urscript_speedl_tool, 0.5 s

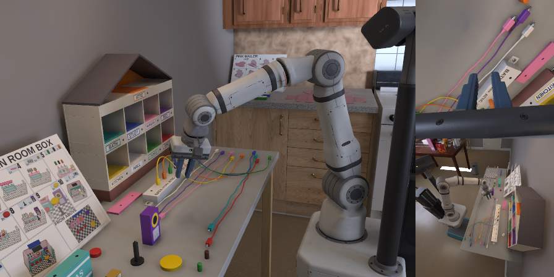R -90 438 1020, -28 93 25, -93 -20 -30, 19. Base. Camera 562, -1 31 95, 100 3 0

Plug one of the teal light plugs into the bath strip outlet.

speedl(in_tool([0.169, -0.070, -0.038, 0.12, 0.89, 0.66]), a=5)
rq_move(212)
set_base([0.000, 0.000, 0.000])
